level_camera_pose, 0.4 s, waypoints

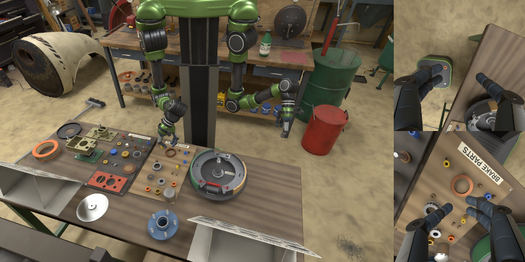R -166 904 867, 1 100 -1, 90 0 43, 23, tips 0 -21 145, 12 20 146, -12 20 147. L 434 830 897, -1 100 -1, -5 -1 -100, 61, tips 0 40 145, 12 -39 147, -12 -39 147. Base. Camera 998, -1 68 73, 100 1 0
R458726467501600499590500543023t500500500i500500500m500500500 L609707474499600499495499400061t500500500i500500500m500500500 B500500500

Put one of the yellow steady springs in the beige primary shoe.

R444734482500600499597500523023 L609707474499600499495499400062m500499500
